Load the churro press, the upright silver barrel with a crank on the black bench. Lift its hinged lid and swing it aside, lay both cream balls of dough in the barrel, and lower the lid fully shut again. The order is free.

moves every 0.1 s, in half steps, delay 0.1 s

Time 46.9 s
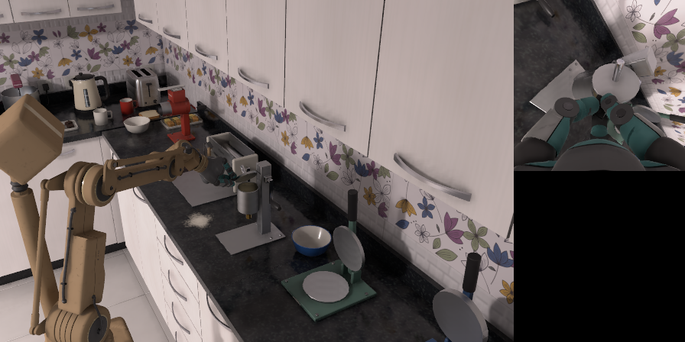C528 R473712630568562540566473430008t500488615i512507621m485509623e395650512

R507510490531500518500
R507510490531502518500
R506512492531502520500
R506512492529500520500
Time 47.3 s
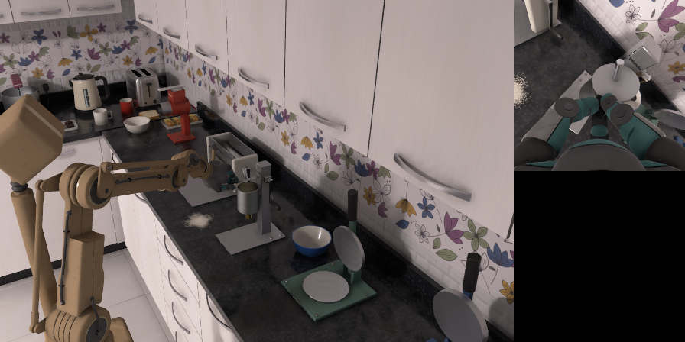C528 R474714627560559555568500426008t500488615i512507621m485509623e395648506

R506512492529500518500
R504514494529502518500
R504512494527500517500
R504510496523500515500
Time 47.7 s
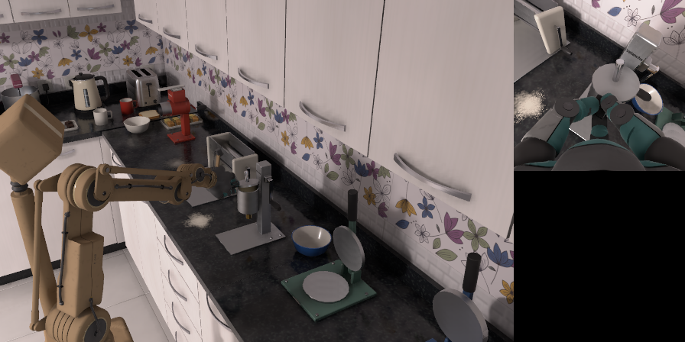C528 R475717625552551569566528430008t500488616i512507621m485509623e396648504

R502510498519500513500
R502510498517500513500
R502508498513500511500
R502504500510500507500
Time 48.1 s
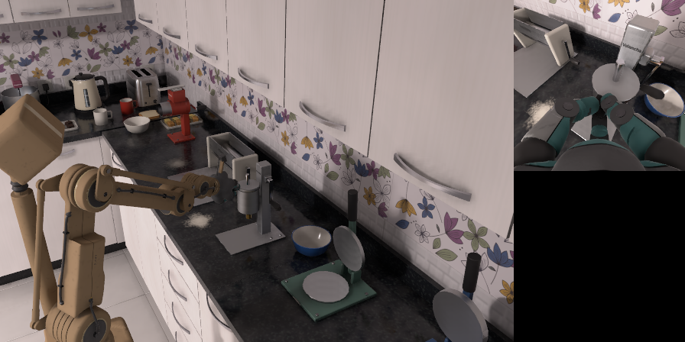C528 R475719625548545575563542435008t500488615i512507621m484509623e397648504

R502502500504500504500
R502502500500500504500
hold
hold
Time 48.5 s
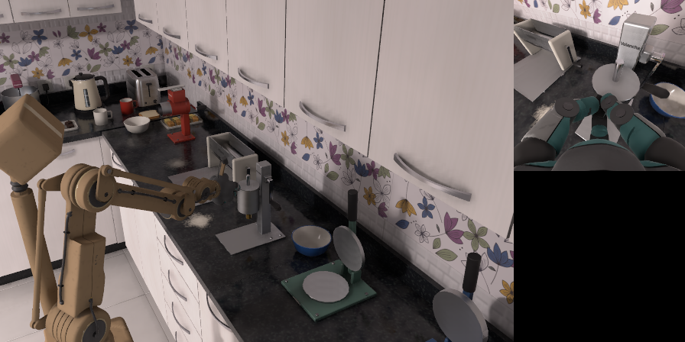C528 R475719625547543577563546437008t500488615i512507621m484509623e397648504

R500502500t500500501i493496496m512493493
R498502498t500490504i503502500m502499498
R496502494t500471506i520512503m485509501
R495502490t500460504i534519499m471517498
R487500475t500469501i535520498m468519496
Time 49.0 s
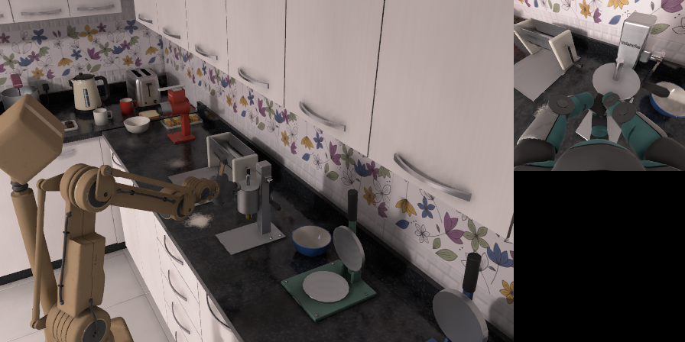C528 R475719624547543577562546436036t500466621i522513624m478513624e397648504

R478496463t500478498i529517494m474515495
R467486446496500502500i515509496m485509496
R461480438492500504500
R463474438490500505500
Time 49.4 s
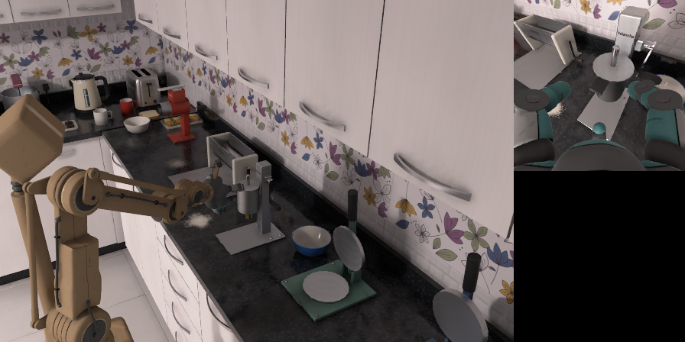C528 R468717613546546576562545435088t500445620i547527620m454527620e390645493

R467470444490500505500
R472472455490500505500
R476476461492500506500
R481480471494500504500
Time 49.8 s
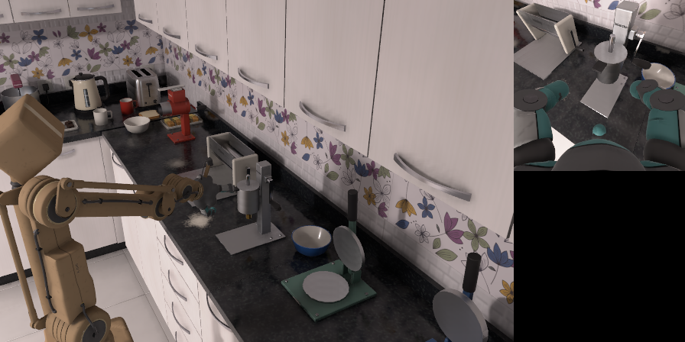C528 R461711602544554572560542432090t500444619i548528619m452528619e381644480

R487486479496500502500
R493494490498500502500
R498498496
hold
